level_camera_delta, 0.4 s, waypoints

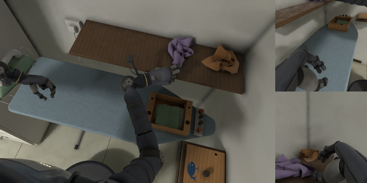R 204 681 486, 67 45 59, 70 -66 -28, 31, tips 15 24 125, 23 70 126, 6 70 125, -10 40 66, -22 39 59. L -377 824 396, 27 86 -42, -84 0 -54, 17, tips 15 -31 124, 24 -63 126, 6 -63 125, -10 -40 66, -21 -39 60. Base. Camera 1833, 6 88 47, 100 -7 0

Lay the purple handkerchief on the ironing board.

R525509506509503501501t500500500i500500500m500500500r500500500l500500500 L500500500500500500501t500500500i500500500m500500500r500500500l500500500 B500500500
